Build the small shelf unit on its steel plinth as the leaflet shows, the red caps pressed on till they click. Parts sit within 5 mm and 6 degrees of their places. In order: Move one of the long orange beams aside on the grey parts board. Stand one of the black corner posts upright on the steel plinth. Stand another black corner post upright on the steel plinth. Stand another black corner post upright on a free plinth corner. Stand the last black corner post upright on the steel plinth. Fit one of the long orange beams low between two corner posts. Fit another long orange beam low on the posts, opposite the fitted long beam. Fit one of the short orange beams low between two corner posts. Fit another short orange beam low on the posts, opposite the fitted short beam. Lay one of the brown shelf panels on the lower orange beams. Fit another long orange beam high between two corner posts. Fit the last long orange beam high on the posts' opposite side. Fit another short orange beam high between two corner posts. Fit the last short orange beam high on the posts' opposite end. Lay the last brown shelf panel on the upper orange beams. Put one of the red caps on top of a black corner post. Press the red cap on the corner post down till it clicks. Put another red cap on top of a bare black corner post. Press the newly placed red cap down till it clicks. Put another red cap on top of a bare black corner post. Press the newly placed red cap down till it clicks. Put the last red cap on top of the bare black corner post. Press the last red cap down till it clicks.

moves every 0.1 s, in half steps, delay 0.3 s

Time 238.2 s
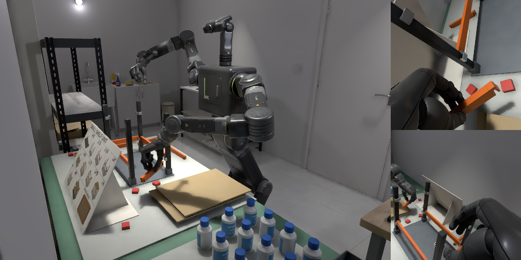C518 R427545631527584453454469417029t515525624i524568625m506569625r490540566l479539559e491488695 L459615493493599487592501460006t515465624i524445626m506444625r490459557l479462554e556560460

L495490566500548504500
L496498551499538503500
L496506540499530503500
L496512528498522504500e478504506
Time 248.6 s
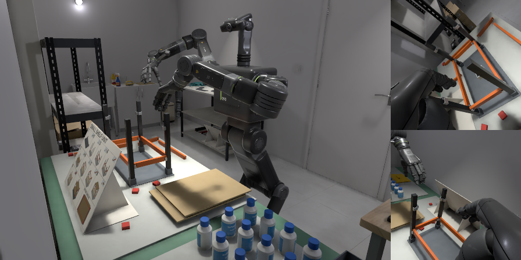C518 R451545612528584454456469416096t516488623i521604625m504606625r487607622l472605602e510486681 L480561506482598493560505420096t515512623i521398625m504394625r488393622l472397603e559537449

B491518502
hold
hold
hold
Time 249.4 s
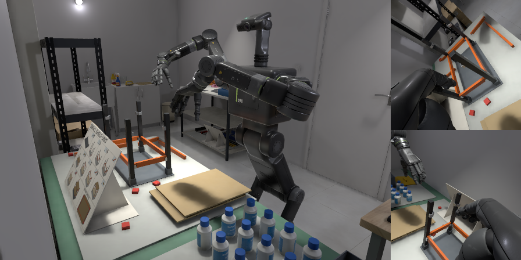C518 R464546602530584454457469415096t516488623i521604625m504606625r487607622l472605602e526487668 L495561497483598492561504421096t515512623i521398625m504394625r488393622l472397603e578537438

hold
hold
hold
hold
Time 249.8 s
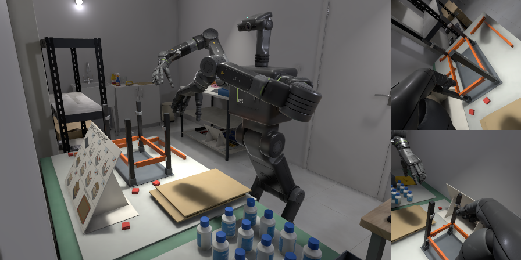C518 R465545601529584454457469415096t516488623i521604625m504606625r487607622l472605602e526487668 L496561496482598493561505421096t515512623i521398625m504394625r488393622l472397603e579537438

hold
hold
hold
hold
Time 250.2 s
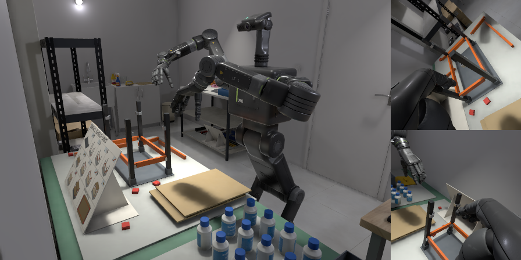C518 R465545602529584454457469415096t516488623i521604625m504606625r487607622l472605602e526487668 L496561496483598492561505421096t515512623i521398625m504394625r488393622l472397603e579537438

hold
hold
hold
hold
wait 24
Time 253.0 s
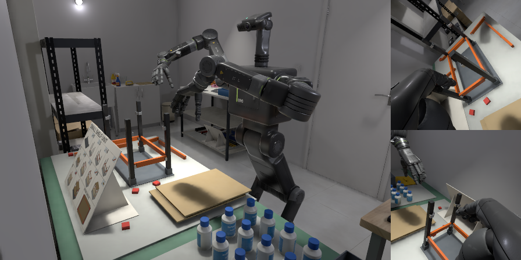C518 R465545602529584454457469415096t516488623i521604625m504606625r487607622l472605602e526487668 L496561496482598492561505421096t515512623i521397625m504394625r488393622l472397603e579537438

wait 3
R503496498486484499500 L502496496494496520500
R504498500469470500500 L500492493484490540500
R509506499461460505500 L497492490482492551500
R515514498463460513500 L493492488481496554500
R523522491467462522500 L490496483482500551500
R527526484471464529500 L488496479480504552500
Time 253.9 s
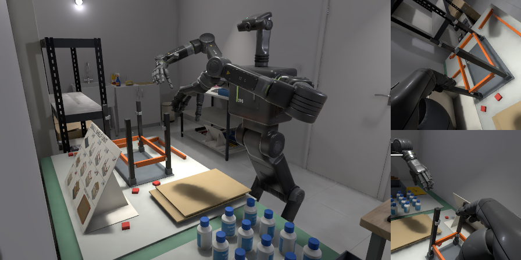C518 R465545601536577448469457415096t516488623i521604625m504606625r487607622l472605602e522493672 L495560495466593485563510423096t515512623i521397625m504394625r488393622l472397603e582538437

R532526476475466536500 L488498479480508552500
R534522470477466539500 L491500482479510550500
R532518464481468542500 L495506484478512548500
R533514462482470544500 L499510487475514548500
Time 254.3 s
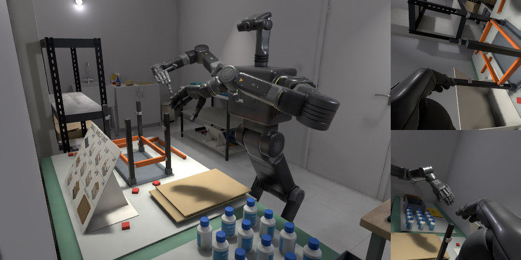C518 R470550600538571441500436423096t516488623i521604625m504606625r487607622l472605602e514509678 L491558492435572474556521420096t515512623i521397625m504394625r488393622l472397603e591543435

R534512459483470545500 L504516488474518546500
R534512456486470546500 L507520489473520544500
R536512455488472547500 L509524488473522544500
R533512454488474547500 L510526489472524543500
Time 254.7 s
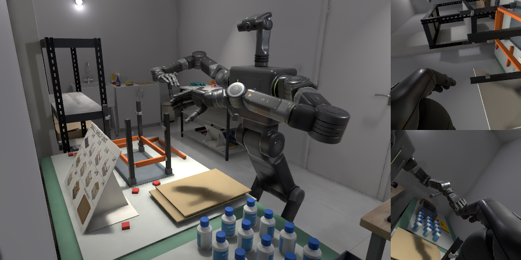C518 R476554593530573439536432437096t516488623i521604625m504606625r487607622l472605602e510518679 L489558489414542472541524412096t515512623i521397625m504394625r488393622l472397603e600553434

R533514454491472547500 L511530491468524540500
R532514455494472548500 L510530494466526537500
R530516456494472548500 L512534493464526533500
R527516456496472547500 L514536492465528531500
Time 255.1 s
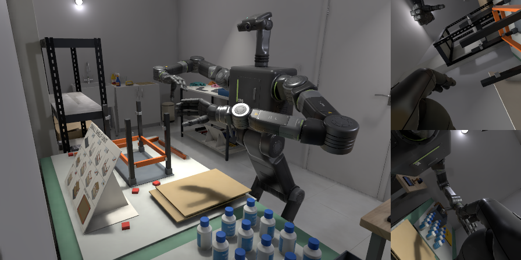C518 R482557584518576437568444453096t516488623i521604625m504606625r487607622l472605602e506524679 L491562488402509482519515403096t515512623i521397625m504394625r488393622l472397603e610562436

R529520455496470547500 L515538493464528529500
R526520454498470548500 L517540494462528525500
R525524452498470548500 L519542493460528522500
R523524449500472547500 L518544491459528520500
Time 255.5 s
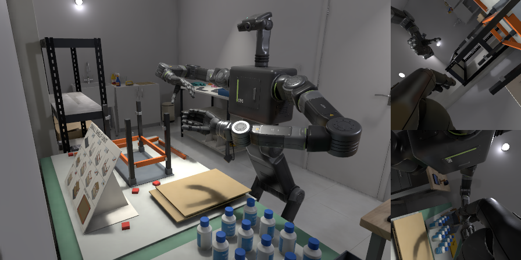C518 R488560575505577437591471471096t516488623i521604625m504606625r487607622l472605602e499536676 L493568487401483502499492400096t515512623i521396625m504394625r488393622l472397603e614564437

R523528449502470546500 L520544490456528517500
R521528450503470547500 L521544492455528515500
R519532451505468546500 L522544489453526512500
R518534449506468545500 L522544489452526510500
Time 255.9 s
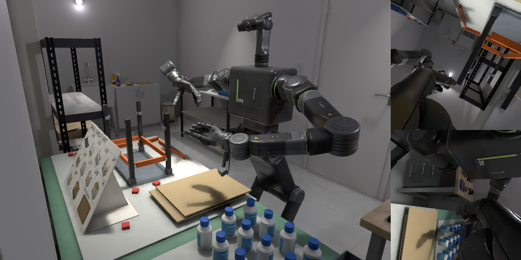C518 R492566565492576436600503491096t516488623i521604625m504606625r487607622l472605602e487556665 L497577487408472528484463408096t515512623i521396625m504394625r488393622l472397603e613563437

R517538447508466544500 L523544488450524507500
R515540447508464544500 L525544487449522505500
R512544446509464541500 L524542486450520502500
R511546444510464540500 L524542486448520499500
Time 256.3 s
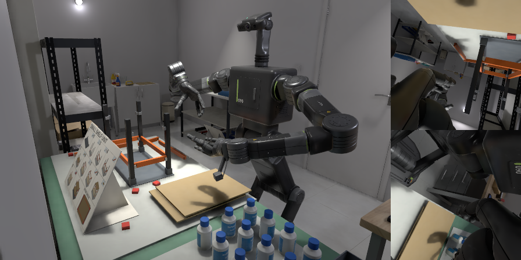C518 R496573554482574435593535514096t516488623i521604625m504606625r487607622l472605602e477564647 L502587486418478553473434430096t515512623i521396625m504394625r488393622l472397603e610560436

R508548444512464539500e481502406 L522540487447520497500
R507550442512462539500e482486415 L523540484447518497500
R504554441513460537500e485480420 L523538484448516494500
R503556442514458536500e488476421 L524536481446514493500
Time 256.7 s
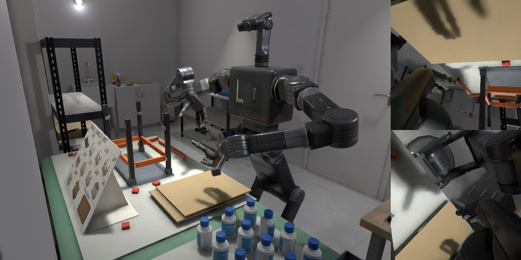C518 R497581544478573435575555536096t516488623i521604625m504606625r487607622l472605602e470567626 L507595483426496567467416458096t515512623i521396625m504394625r488393622l472397603e609555435

R500554442515458533500e495482419 L522532478448514491500
R498552438514456531500e498476419 L520532474445512491500
R494550440515456528500e501472425 L518528475447510490500
R490550441516454527500e504478430 L516524476444510489500
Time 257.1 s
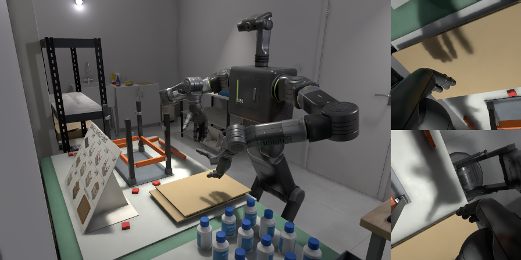C518 R498592532477573435545567559096t516488623i521604625m504606625r487607622l472605602e467564609 L512605480435524572461408495096t515512623i521396625m504394625r488393622l472397603e608550434

R489550443516452523500 L513520478446510488500
R491548447514450520500 L510520482446508488500
R491546454512448516500 L509518488446508488500
R490542460510446513500 L508516493444508489500
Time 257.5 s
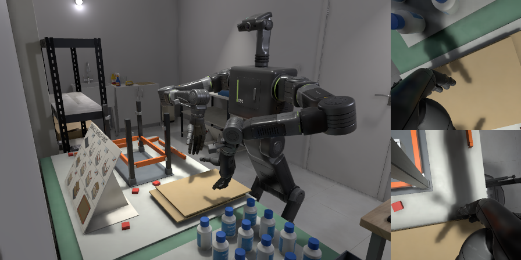C518 R496605517482576437505564576096t516488623i521604625m504606625r487607622l472605602e468559594 L516613473444557560456418537096t515512623i521396625m504394625r488393622l472397603e605545433

R490536471508446509500 L505512497446506488500
R491530482506448506500 L503512501449506489500e427490514
R495516491504466502500 L499506503465504493500
hold
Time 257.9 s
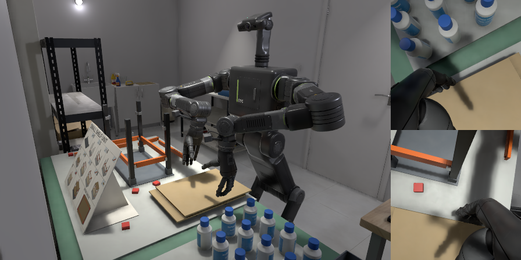C518 R495614507497580440469556577096t516488623i521604625m504606625r487607622l472605602e470559584 L518618469453580537453442566096t515512623i521396625m504394625r488393622l472397603e596543434

R501498502
hold
hold
hold
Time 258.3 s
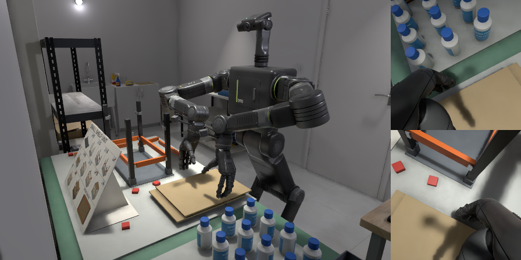C518 R494618505508582443454554570096t516488623i521604625m504606625r487607622l472605602e470559583 L518619468457588521452458577096t515512623i521396625m504394625r488393622l472397603e586541436

R500498504 L500498504
R501498506 L500498507
hold
hold
R502498503
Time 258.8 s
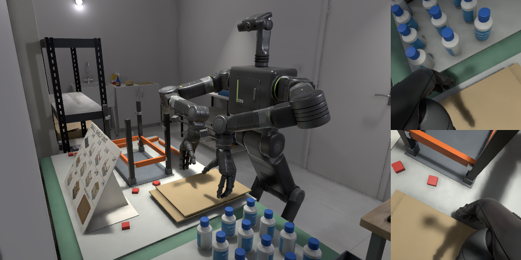C518 R494618506507582443454554570096t516488623i521604625m504606625r487607622l472605602e470559583 L518620468457588521452458577096t515512623i521396625m504394625r488393622l472397603e586541436

hold
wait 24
R501516502 L500514504
R500532500 L501530506
R500542500497500499500 L501540506
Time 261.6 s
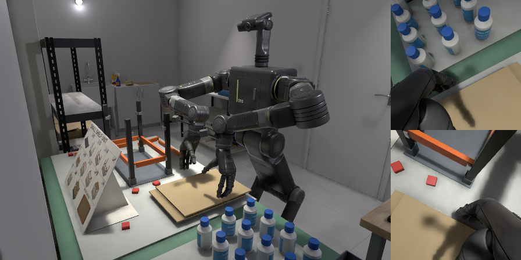C518 R495618506507582443454554570096t516488623i521604625m504606625r487607622l472605602e470559584 L518620468457588521452458577096t515512623i521396625m504394625r488393622l472397603e585541436

R500540500 L500538504
R501534502 L500532504
R503522501 L500522504
R503510501
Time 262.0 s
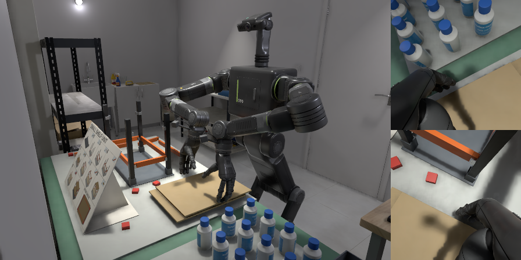C518 R494624505508581442454555570096t516488623i521604625m504606625r487607622l472605602e471562584 L518626469457588521452458577096t515512623i521396625m504394625r488393622l472397603e584544436

R503502501 L500502504
R503498498 L497498507
R505498497 L496498509
R506498494 L495496510
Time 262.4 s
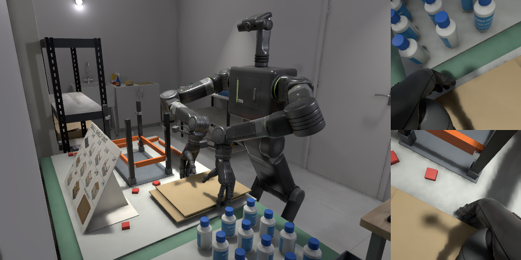C518 R495629505508581442454555570096t516488623i521604625m504606625r487607622l472605602e472565584 L518630469457588521452458577096t515512623i521396625m504394625r488393622l472397603e583547437

R507498491 L494498513
R510498489 L493498516
R512498488 L491498517
R508498490 L493498516
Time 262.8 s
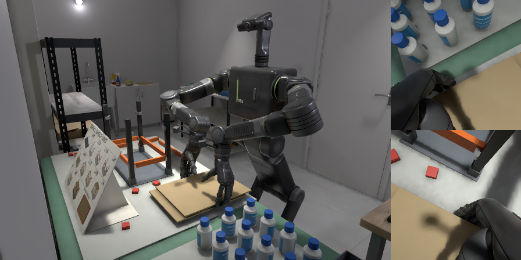C518 R496629504508581442454555570096t516488623i521604625m504607625r487607622l472605602e472565583 L517630471457588521452458577096t515512623i521396625m504394625r488393622l472397603e582548437

Rm500496501r500497501 Lr500503501
Rm500494501r500495501 Lm500506501r500505501
Ri500498501m500493501r500494502 Li500503501
Ri500497501 Li500504501m500507501r500506501
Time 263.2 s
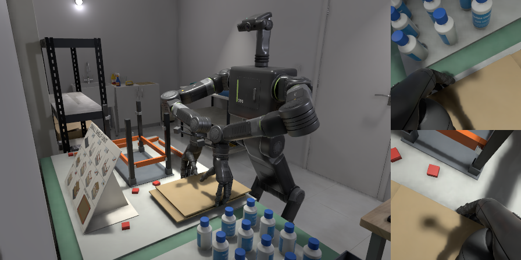C518 R496629503507582443454553571096t516488623i521608623m504611624r488610620l472605602e473565580 L516630472458588520452459577096t515512623i521392623m504389624r488390621l472397603e579548438

R505494497493500497500m500492501r500494502 L498496508508500505500m500508501r500506502
R504490500486500492500i499496502m500491502r500493502 L499490505515500510500r500506502
R502488503478498487500r500492502 L502486503519500512500i500503501m500508501r499506502
R502486503477498486500i499495502m500490502 L502484503520500514500i500503501m500508502r499507502
R502484503477500486500m500489502r500491503 L502482503521500515500i500503501m500509502
R502480503477500486500i499496502 L499480503524502516500r500507502
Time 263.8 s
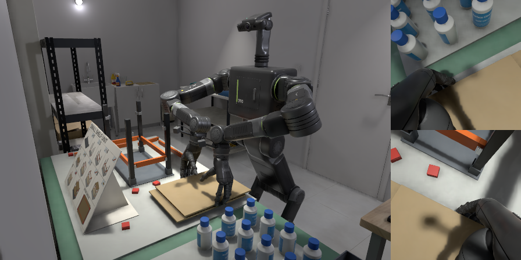C518 R496629503508580441455556570096t515488623i521608623m504610624r488610621l472605602e473565582 L516630472456587523452456576096t515512623i521394624m504391624r488391621l472397603e582548437

R502472503475500485500m500489502 L499472503524502516500e550488491
R501462502475498485500i499494502 L501462502521500515500m500509501
R501450502481498488500m500497500 L499448503517500513500m500508501
R504440500489500493500i499493502m499500500r500498500 L497438507
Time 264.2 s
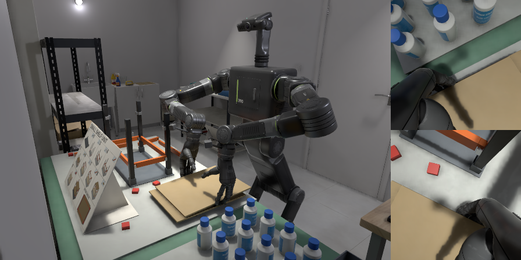C518 R495627504513572432459566563096t515488623i521607624m504608625r488607621l472605602e470566592 L517627471450580532456444570096t515512623i521395624m504392625r487392621l472397603e592547435

R507446496m500502500 L496444509i500500499
R509468495m500503500r499500500
Ri499493502m500505499 L495488510i500499499m499508502
R509496495496498498500m500505499r499501500
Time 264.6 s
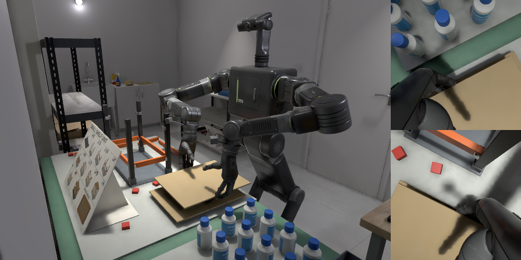C518 R494617505519562424464576554096t516488623i521607624m504600626r488603623l472605602e468564599 L518618470444572541460433563096t515512623i521396625m504394625r487393622l472397603e601544434

R506496494r500502499 Li500498499
hold
Ri499492502r501502499 Li500497498
hold
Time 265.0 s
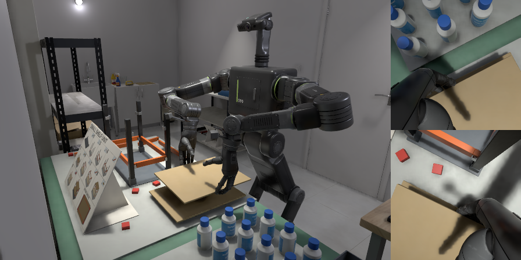C518 R494614505518562424465577554096t516488623i521607624m504604626r487604623l472605602e468563599 L518615469444572541460433563096t515512623i521396625m504393625r487393622l472397603e602542433

Rr500501500 Li500496498m500509501
Ri499492502r500501500
R509486495494500494500 L493478509502502499500i501496498
R512472493491502489500 L492454507498504492500i501495498
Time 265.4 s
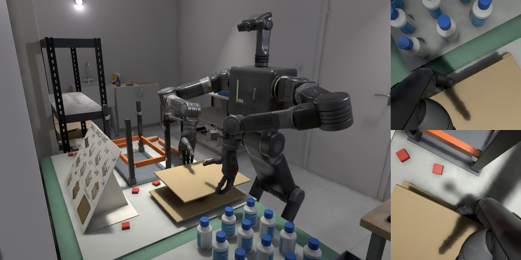C518 R494614505519562424465577554096t516488623i522606624m504606625r488606621l472605602e468563599 L518615470444572541460433563096t515512623i521396625m504393625r487393622l472397603e602542434

R512446493490502487500i498493502 L490426506496504493500
R510420494 L492410510i500495497m501510501
R508402493 L494400513i500497499e504454502
R509398492i498494501 L496398512i499500500m500511501r501507502
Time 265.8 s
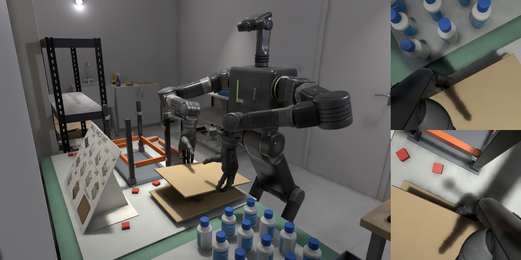C518 R495612505519560423467578553096t515488623i522605624m504606625r488607621l472605602e467562600 L518611469447574541459435564096t515512623i521394624m504392625r487393621l472397603e601541434

R510398494i498495501 L495398510i500501500r500508502
R510396494 L495398510i500502501m500512502
R509398492i498496501e497442483 L493398511
R509398492i498497500r500499501 L494398513m500512502r500509503
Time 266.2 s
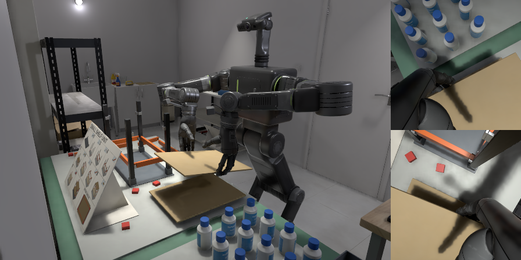C518 R495595505520559421470580552096t515488623i521605624m504606625r488608621l472605602e466554600 L518593469449576539458438566096t515512623i521392623m504392625r488392621l472397603e601532434

R510396494r500498501 L494396513m500513502
R510396494l500499501 L494396513r500510503
R508396493i499496501 L494396513i500502500e493456511
R508398493l500498501 L494398513i500502501m499514503e491456512
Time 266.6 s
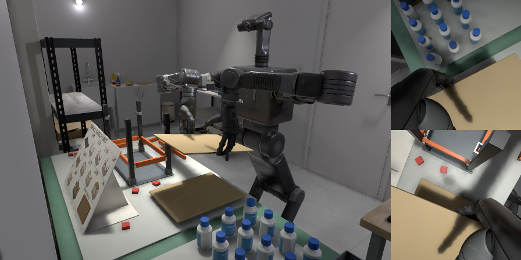C518 R495575504520559422470580552096t515488623i521606624m504606625r488608621l472605602e465543597 L517574469449576539458438566096t515512623i521393624m504392624r488391621l472397603e602525435

R509398495i499497501r500497501 L494400513r500511502e489458513
R509404495r500496501 L494404513m499515503e489462513
R510430494l500496502 L497428514r500511502
R509462492l500496502 L497462514
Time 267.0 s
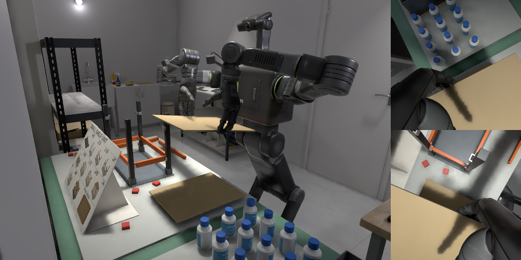C518 R495556504521559422469580552096t515488623i521607624m504606625r488608621l472605602e466532595 L517554469449576539458438566096t515512623i521394624m504392625r488391621l472397603e601517437

hold
Rr499495501l500496503
R508496493i498495501 L494496513m500515501
R509496495i498494501l500494503
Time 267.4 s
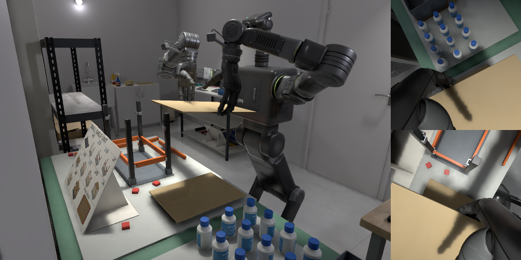C518 R495542505521559422469580552096t515488623i521608623m504606625r488608621l472606601e467524593 L518540469449576539458438566096t515512623i521394624m504393625r488393621l472397603e599511439

Rl500495503 Lr499510503 B500500498
B500500491
Lm499515502 B500500480
Ri499494502r500496502 B500500468
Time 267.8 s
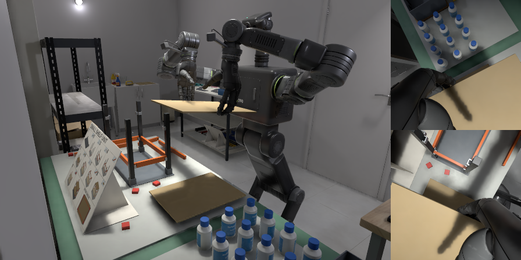C518 R495542504521559422469580552096t515488623i521608623m504606625r487607621l472605602e467524593 L517540469449577539458438566096t515512623i521394624m504393625r488393621l472397603e599511439

Rl499495502 B500500458
B500499448
Rr501495501 B500499440
Ri500495501 B500499432
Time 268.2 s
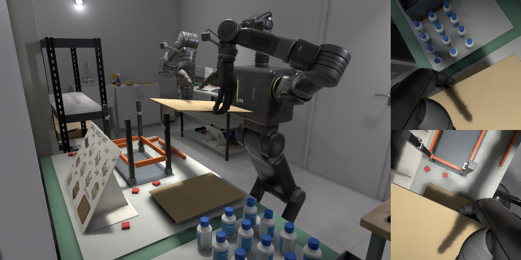C518 R493542509517559421472580553096t515488623i521608623m504606625r487607621l472605602e469524598 L513540472451576542461438568096t515512623i521394624m504393625r487393622l472397603e593511438

Ri500495501 B500500426
Rl499499501 Lr500511502 B500500421
Ri499495501l500494503 Lm500516502 B500499417
Ri499495501l499496502 B500499416
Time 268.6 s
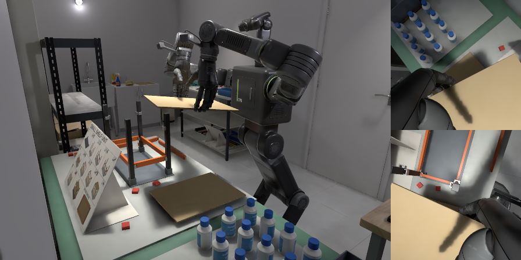C518 R484542524504559419481580557096t515488623i521607623m504606625r488606622l472604602e476524617 L498540485459577549473438574096t515512623i521394624m504393625r487393622l472397603e572511438

Ri499495501l500494503 B500499416
Rr500497501l500491505 B500500417
Rl499493504 B500499421
Rr499497501l500491504 Lm499516502 B500499424
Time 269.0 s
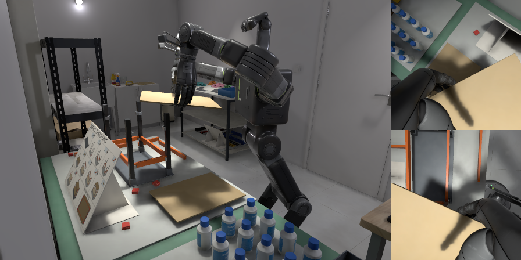C518 R478542544487559420493580560096t515488623i521607624m504606625r488606622l472604602e491524639 L484540502470577557489438578096t515512623i521394624m504393625r488393621l472397603e543511443

Rl500489505 Li499500500 B500499430
Ri499496501r499498501 B500500437
Rl499491504 B500500444
Ri498497500l499490504 B501500455
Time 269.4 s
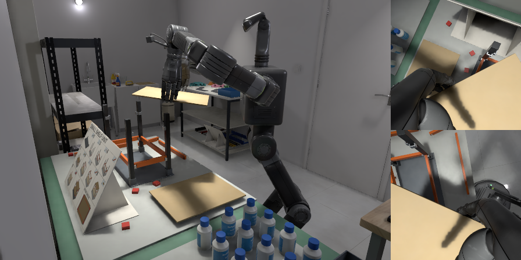C518 R476542571467559426508580560096t515488623i521607624m504606625r488606622l472604602e510524657 L471540529485577562509438578096t515512623i521394624m504393625r488393621l472397603e516511455

Li501500500m499517502 B501500465
Ri499498500r500499500l499491504 B500500475
Rl499492504 B499500486
Ri499499500
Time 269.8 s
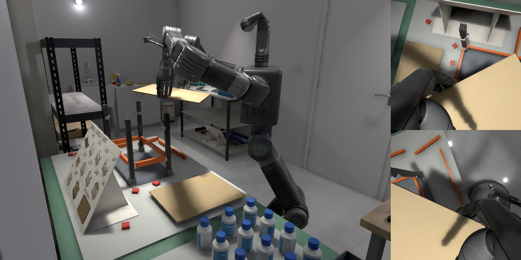C518 R479542588456559432518580558096t516488623i521606624m504606625r487606622l472603603e526524667 L467540547495577564522438576096t515512623i520394624m504393625r488393621l472397603e499511466

Lr499510503
Rr501499500l500490504
Ri500498500
Rr501499500
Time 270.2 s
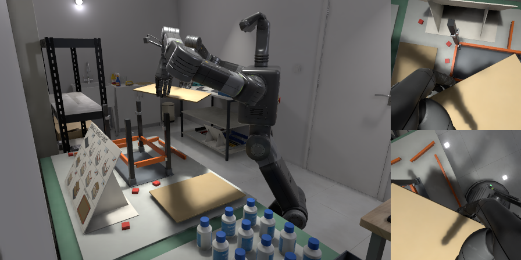C518 R480542592453559435521580557096t516488623i521607624m504606625r487606622l472603603e531524670 L466540553499577564525438574096t515512623i521395624m504393625r488393621l472397603e494511470

Rl499491504
Ri499499500l499492504
Rr500500501
Rl499491504 Lm500517501
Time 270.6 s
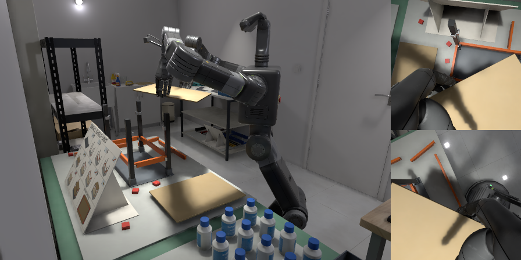C518 R480542592453559434521580557096t516488623i521607624m504606625r488606622l472603602e531524669 L466540552498577564525438574096t515512623i521395624m504393625r487393622l472397603e494511470

Lr500511502
Rr499498500l499490504
Rl499491504
Li500498499m500517502
Ri500498500l499488505
